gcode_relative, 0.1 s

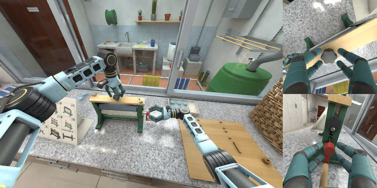R 552 -71 106, 11 99 -11, 97 -9 22, 31, tips 19 -24 131, 19 23 131, -19 24 131, -19 -24 131. L 572 145 260, -1 -1 -100, 58 81 -1, 38, tips 19 27 131, 19 -27 131, -19 -27 131, -19 26 131. Base. Camera 140 -1 635, 76 -1 -65, -2 -100 0

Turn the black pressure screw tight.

T1 G91 G1 X-2.8 Y-7.3 Z1.2 A0.0 B0.0 C0.0 S30.1
T2 G91 G1 X-7.2 Y0.0 Z9.5 A0.0 B0.0 C0.0 S38.0
